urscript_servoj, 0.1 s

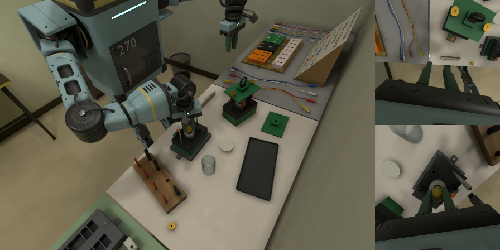R joints 75 29 -86 102 69 -87 112, 403 -102 111, 1 0 -100, -63 -78 0, 24. L joints 89 57 -74 118 90 -99 50, 384 269 281, 0 0 -100, -17 -99 0, 29. Torso joints 518. Base. Camera 766 -492 731, -45 48 -75, 80 60 -10
servoj([1.3038, 0.5040, -1.5014, 1.7806, 1.2033, -1.5228, 1.9530]) # right
rq_move(200) # right
servoj([1.5465, 1.0002, -1.2935, 2.0556, 1.5677, -1.7365, 0.8776]) # left
rq_move(188) # left
set_torso([0.518])
set_base([0.000, 0.000, 0.0000])

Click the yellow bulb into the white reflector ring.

servoj([1.2925, 0.5036, -1.5130, 1.7705, 1.1841, -1.5059, 1.9487]) # right
rq_move(255) # right
servoj([1.5542, 0.9987, -1.2890, 2.0548, 1.5697, -1.7408, 0.8782]) # left
set_torso([0.517])
set_base([0.000, 0.000, 0.0001])
